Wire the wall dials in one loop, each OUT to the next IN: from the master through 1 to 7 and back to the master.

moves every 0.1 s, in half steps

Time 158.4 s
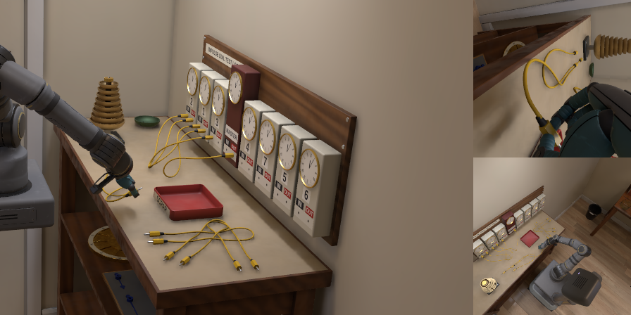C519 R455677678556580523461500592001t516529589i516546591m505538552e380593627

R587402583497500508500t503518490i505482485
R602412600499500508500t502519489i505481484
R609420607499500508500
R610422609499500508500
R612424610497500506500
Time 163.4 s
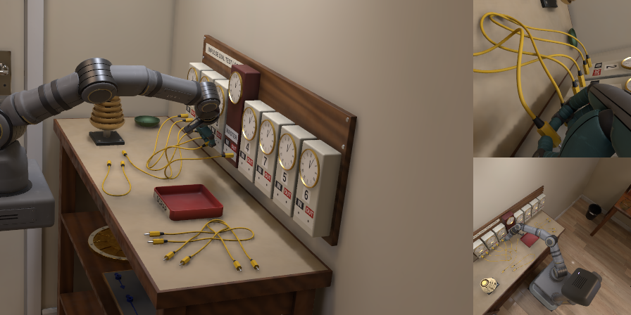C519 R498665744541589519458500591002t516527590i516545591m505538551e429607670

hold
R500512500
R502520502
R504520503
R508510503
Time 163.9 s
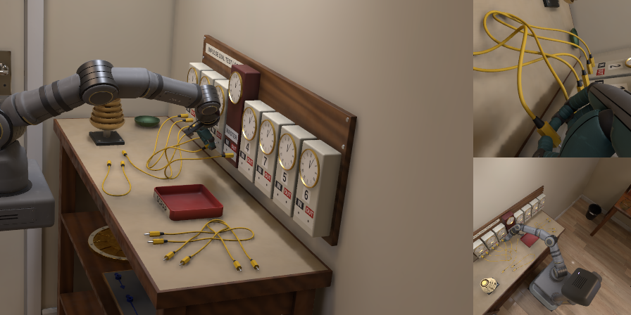C519 R498667745540589520457500590002t516527590i516545591m505538551e430609670

R508502503
R508498503
R506498503
R506496501500502498500
R502494500500504498500
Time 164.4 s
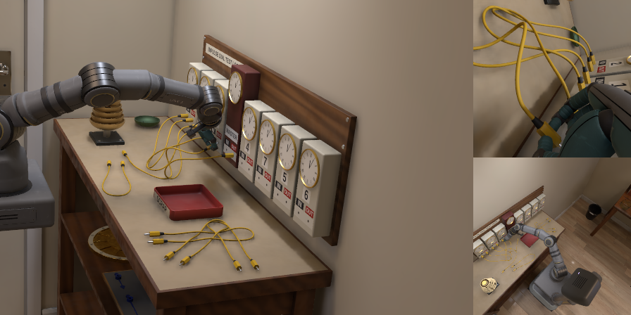C519 R499668745541589519458500591002t516527590i516545590m505538551e430610671

R502488500500506498500
R500486500500508500500
R502484500500508500500t500511495i502491494m500500501
Rt501513493i503489492
Rt501515492i503487490
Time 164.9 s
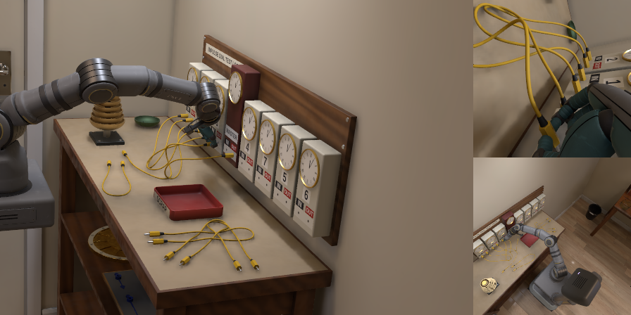C519 R499666745542589517462500592002t516528590i516546591m505538552e429608671

Rt502517491i504484488
Rt501518489i504483486
Rt502520488i505481484
hold
R504496499500498500500t502521488i505479483
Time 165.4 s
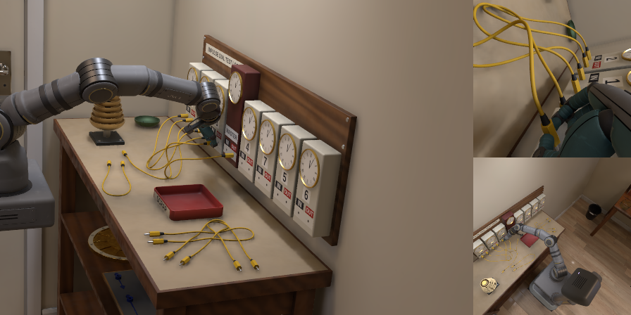C519 R500666745542589517462500593001t516529589i516546591m505538552e429608671

R508494499500494500500
R512494500500492500500
R514494501
R514496499
R514496499500500498500
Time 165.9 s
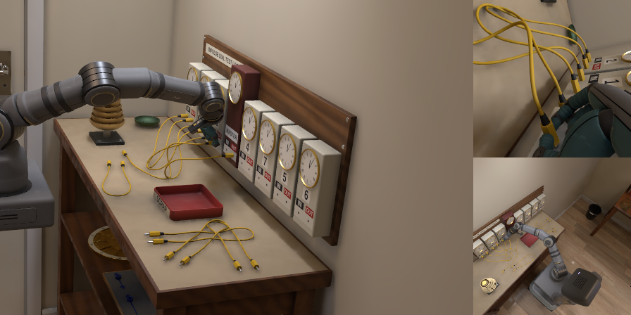C519 R501666746541589519458500591000t516529589i516546592m505538552e430610672

R516496499
R518496499
R520496500
R518498499
R516496499
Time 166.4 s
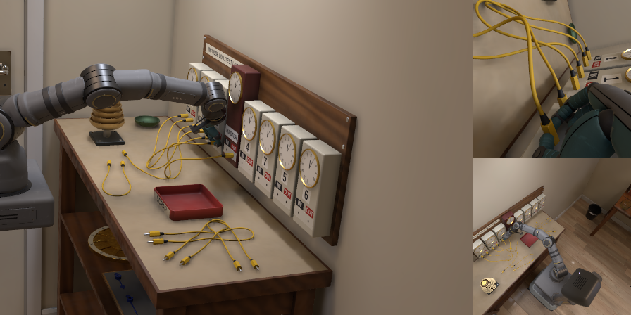C519 R502666746541589519458500591000t516529589i516546592m505538552e431612674

hold
hold
hold
R504498499t501514492i503485490
R496500497t500504498i501496498
Rt500499500i500501500
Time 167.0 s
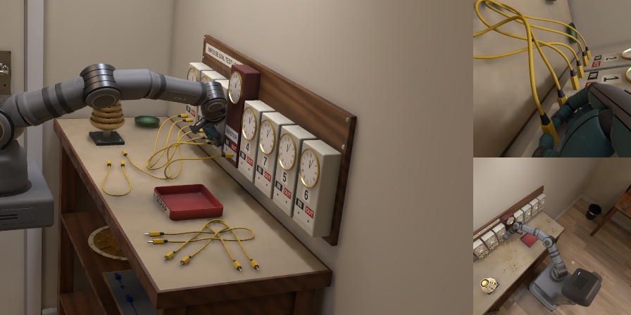C519 R502665746542589519458500591001t516529589i516546592m505538552e431611673

R496500497t500499500i500501500
Rt500498500i499501500
Rt501498500i500501500
Rt500493501i499508499m500499502
Rt499492502i499510499m500498506
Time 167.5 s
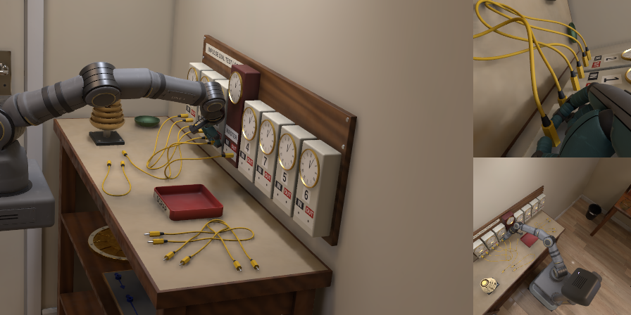C519 R502666746542589519459500591009t516523590i515552592m505538553e430610673

Rt499496501i499507499m500498506
R498496498t498501500i499502500m500499506
R491478492m500500505
R476456486500496500500t499502500
R444436482500478498500
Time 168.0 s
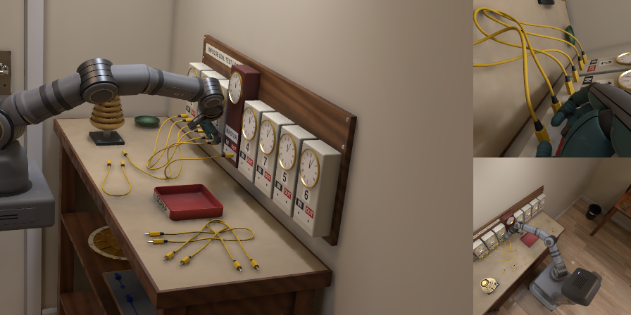C519 R499661745541589519458500591011t514522590i514557592m505536562e429608671

R413434486503458496500
R388464514505440495500
R375498549505430493500t500502500i500497500
R371526574505428495500t501504500i501495500
R369534584507428495500
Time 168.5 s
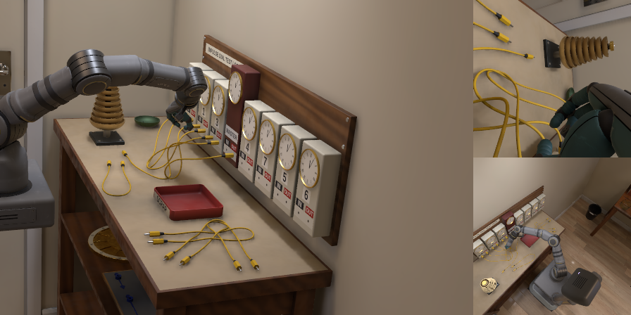C519 R475658752532586539422501563008t514525591i515553592m505536562e425602667

R369538586509428497500t500503500i500495500
R369538586509426497500t500502500i500495500
R371538586509428497500t500502500i501495500
R371538584509428497500t500502500i501495500
R378546580508430499500t500502500i501495500
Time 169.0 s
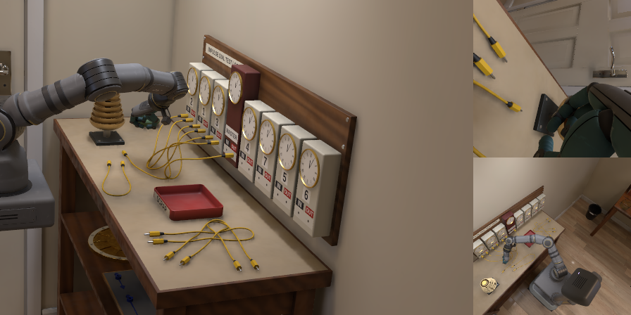C519 R446666772508583556401500514001t515528591i516547592m505536562e429609677

R390556571508434499500t500503500i500495500
R424572547506452501500t500504500
R461580523t500504500
R489560506t500505500
Rt500505500
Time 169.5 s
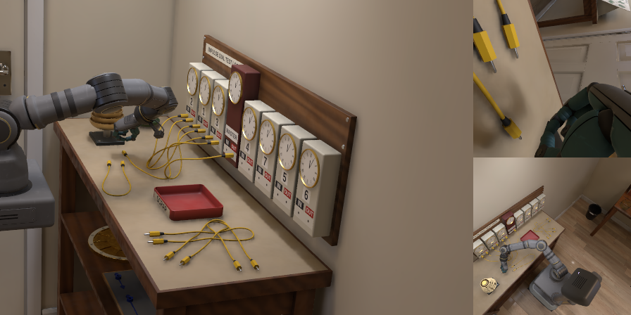C519 R433680780493581558401500488000t515533591i516543592m505536562e432619689

Rt500501499i500499499
R500500498t500502498i501497498m500500499
Ri501496498m500500498
R500502498500496500500m500500497
R502514500500476500500
R502530500500458500500m500500498
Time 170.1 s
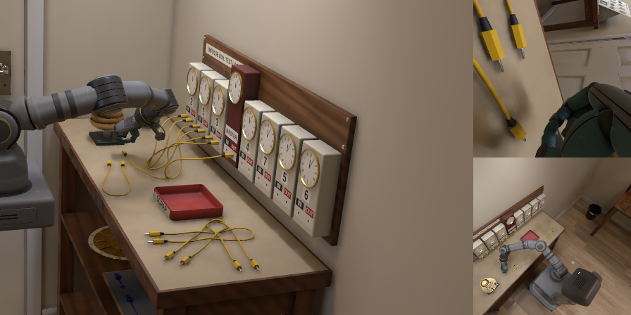C519 R433681780491581558401500484000t514533590i516542592m505536559e432621690

R502540500500454500500m500500498
R502536500500464500500
R500524498500480500500t500499499i499502499m500500501
Rt500493501i499510500m500500503
R500502498t500489500i498514500m500500504
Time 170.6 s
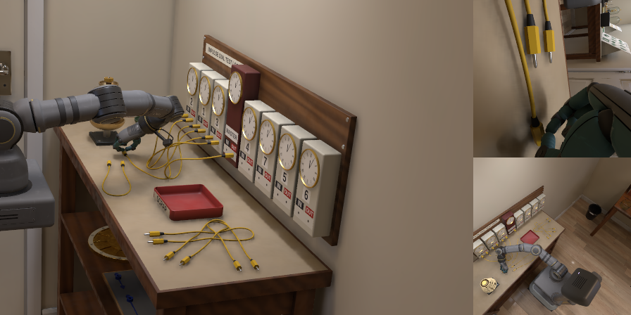C519 R433688780477581554408500461000t514530590i516547591m506536560e430630700

Ri499513500
hold
Rt500497500m500500501
hold
R500500500
R500508500
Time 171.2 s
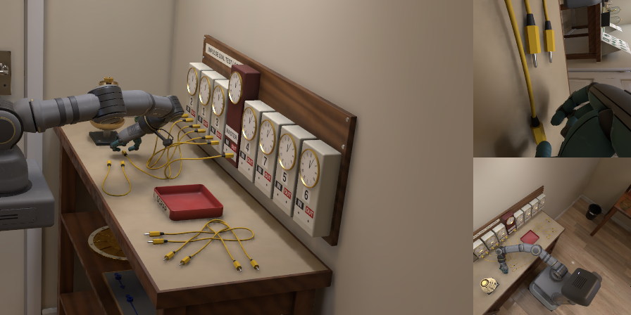C519 R433688780477581554408500461013t514522590i515557591m505536562e430630700

R500518500
R500522498
R500520498t500503500i500498500
R500514498t500505500i500496500
R500510498
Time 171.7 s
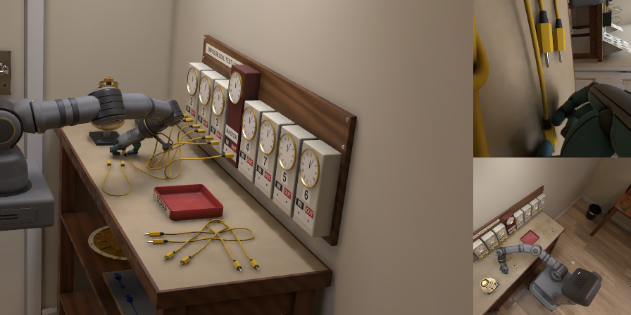C519 R432691780477581554408500461010t513524590i514556591m505536562e430631701

R502510498i500496500
Ri500496501
hold
Rt501502500
Ri500496500
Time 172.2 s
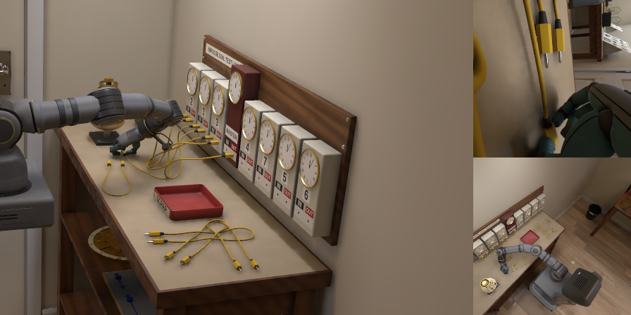C519 R432691780477581554408500461006t514527590i515555591m505536562e430632701

Rt501502500i500495500
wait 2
Rt501502501i500496501
hold
Rt501497501i500496501
Rt501496500i501495500
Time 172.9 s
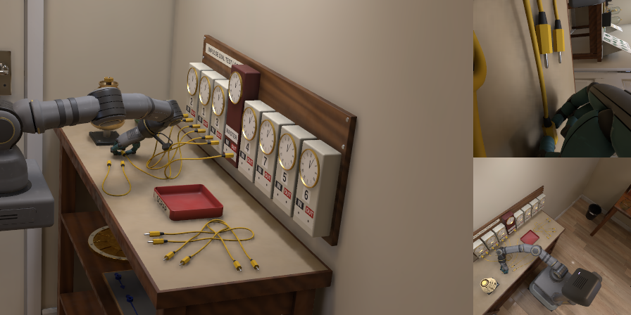C519 R432691780477581554408500461004t514528590i515552591m506536562e430631701

hold
hold
R506510501i501496501
R506508501i500496501
Ri500496501
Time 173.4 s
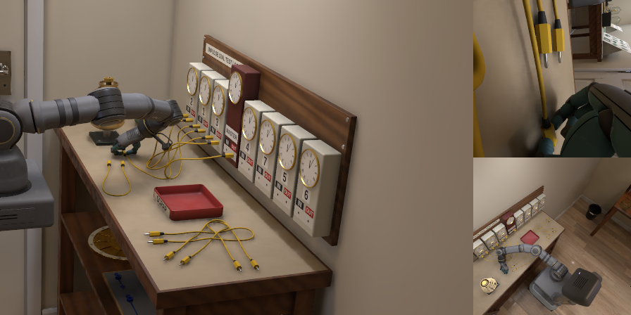C519 R432691780477581554408500461005t514525590i515549591m506536562e430631701

Ri500496501
Ri500495500
Rt501504499i501497499
Rt501513494i502489493m500500498
R504506501t503521489i504483488m500500497
R502492498t503522487i503481486
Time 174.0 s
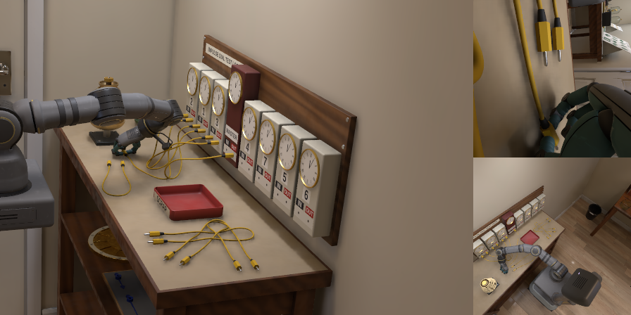C519 R432691780477581554408500462001t514528589i517547590m506536560e430631701

R505474497i502481487m500500497
R502438498500510500500m500500497
R500406498500524498500t503517491i503483489
R500372498498540498500t502513493i502487491m500500497
R504356491496552499500t502508496i502490494
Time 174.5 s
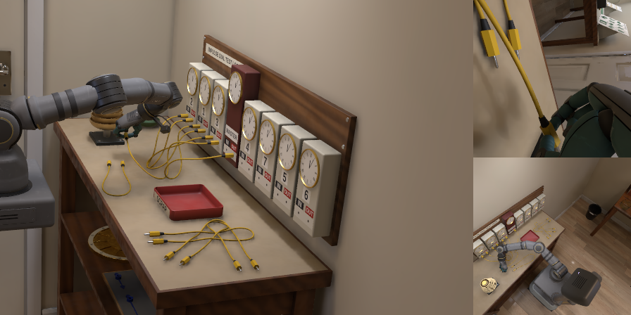C519 R433674780487582556403501476000t515529590i516547591m506536556e431622695

R523362463494558501500m500500497
R545386431494560501500t502510495
R570428397496562501500m500501498
R583466377496562501500t501513493i503488492
R591490366495562503500t501515492i503486491
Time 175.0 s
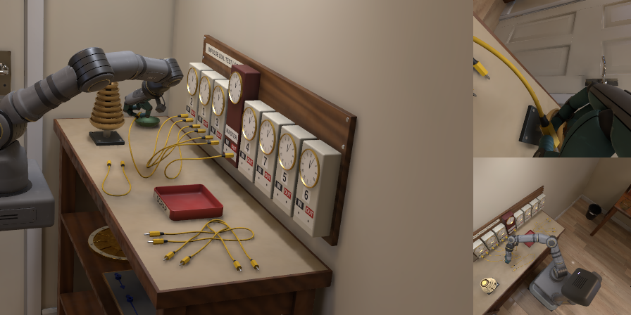C519 R446655762512584553402500522001t515528590i516547591m506537553e425602672

R596498365493562503500t502517490i504484489
R596500365493562503500t502519489i504482487
R596500365495560503500t503521487i505481485
R596500365495560503500
R596500363495562503500t503523486i505479484
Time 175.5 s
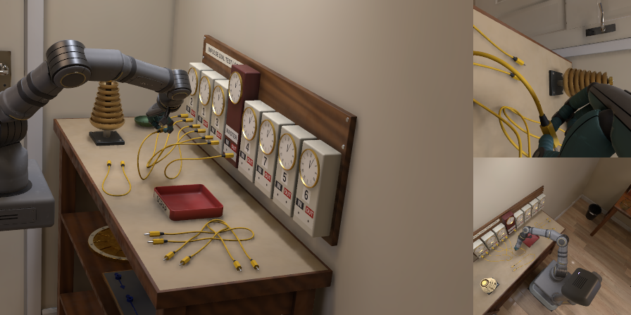C519 R467655733532586540422500563001t516528590i516546591m506537553e416595653

R596500363495562503500
R596500365495562503500t501519488i504482487m500501499
R593500370495560503500t500515492i503485490m500501498
R585500381497556504500t499511494i502489493
R558500417497538504500t500512494i502488492
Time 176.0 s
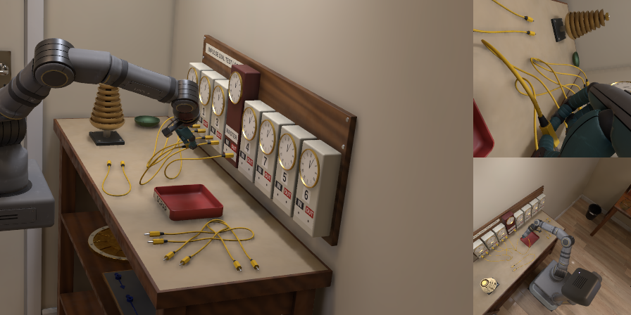C519 R487655704543588521457500590001t515528590i516547592m506538551e410594646

R528500456t501511495i502489493m500500501
hold
R502500498
hold
hold
hold
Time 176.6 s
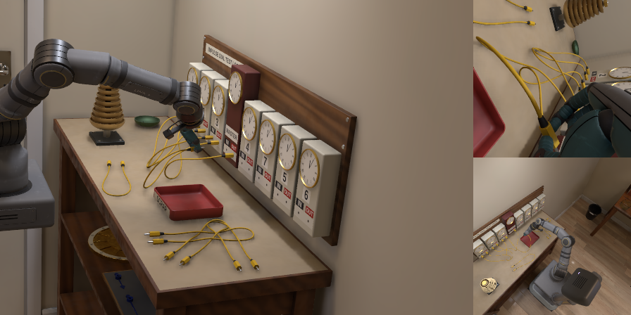C519 R489656701543588518461500592002t515528591i516546592m506538552e410594645

hold
R500500502
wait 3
B501499500
B506494500
R502500500 B515487499
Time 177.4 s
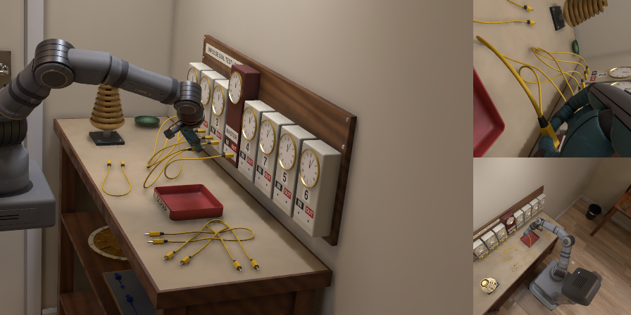C519 R490655701544588518461500592002t515528591i516546592m506538552e411594645

B520482499
B516485500
hold
hold
hold
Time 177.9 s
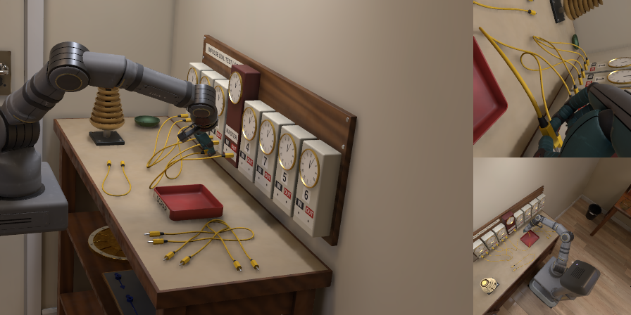C519 R498655698543588518461500592002t515528591i516546592m506538552e419594642

hold
hold
hold
hold
R502452500
R504422499
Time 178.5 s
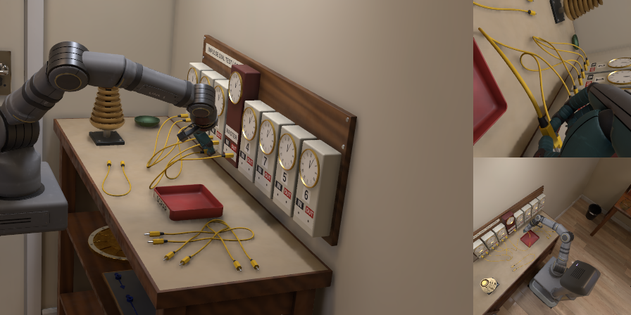C519 R498654698543588518461500592002t515528591i516546592m506538552e418594642

R506468501
R511552504t501513493i503488492
R534600514t500512494i502489493
R557594522
R566564528t501514493i503487492
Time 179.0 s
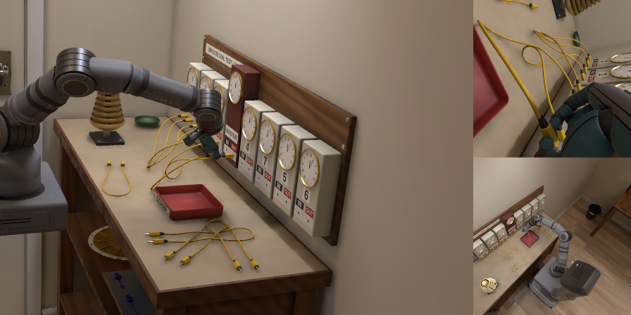C519 R503660700543588518461500592002t514528590i517546592m506538552e424598643

R560542525t502516491i502485490
R540522517t503518489i503483487
Rt503520487i504481485
Rt503519488i504482486
Rt502515492i503485490m500500499
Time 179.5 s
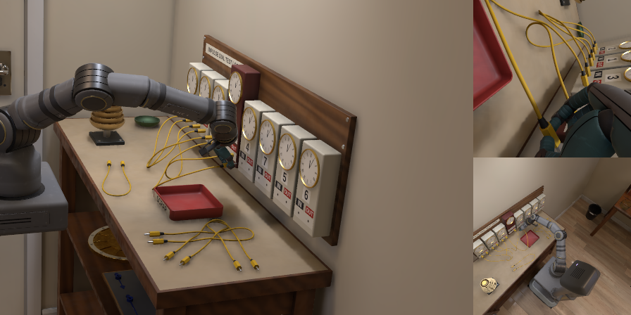C519 R511666703543588518461500592001t514529590i516546592m506538552e432605647

Rt502511495i502489493
hold
hold
R506500503
R511502506
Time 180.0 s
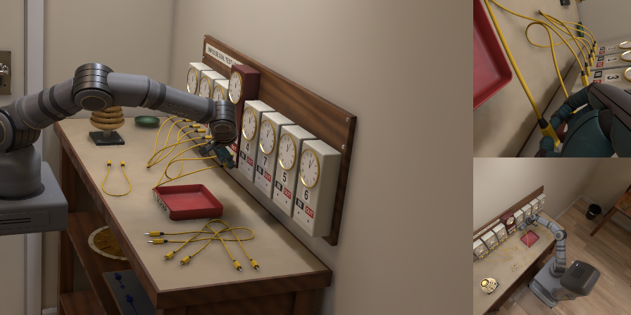C519 R511666703543588518461500592002t514528590i516546592m506538551e432605647

R515504509
R517502509
R515502509
R511500504
R509500504m500500501
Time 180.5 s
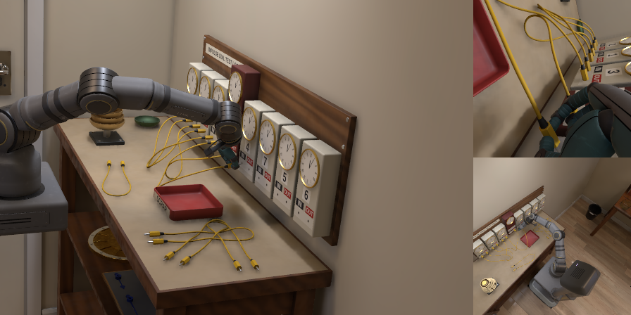C519 R514666705543588518461500592002t514528590i516546592m506538551e434608649

R508498503
R508496503500502502500
R508492503
R506494503499502504500
Rt502512494i502488492
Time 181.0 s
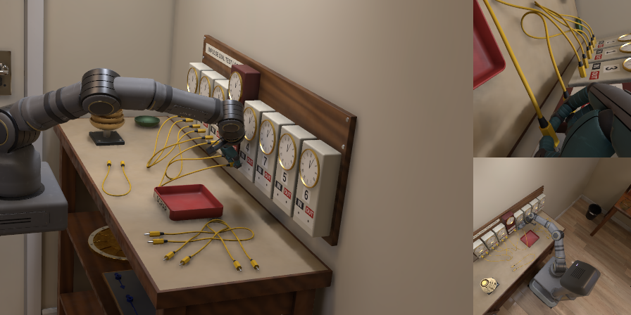C519 R516665706542589517462500592002t515528590i516546592m506538552e435609651

Rt502515492i503486490
Rt502517490i503484488
R502498498t502519489i504482487
R502498498t503521487i505480484
Rt503523485i505479482
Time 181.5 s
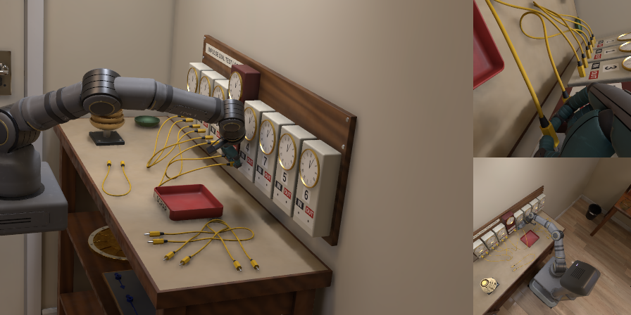C519 R516665706542589517462500593001t515528590i516546592m506538552e435609651

R504498499
R506498499500496500500
R510498500
R514498502500496498500
R516498503
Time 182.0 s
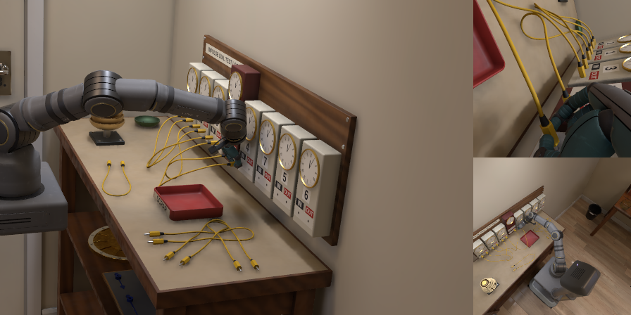C519 R516665706541589518460500592001t515529590i516547592m506538552e436610652

R516498501
R516496501
R518498501
R518498501
R520498502
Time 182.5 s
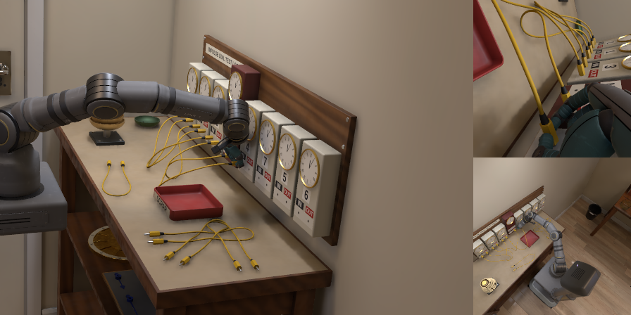C519 R518665707541589518459500591001t517529590i516547592m506538552e438612653

R520498502
hold
hold
hold
R515498497500494500500
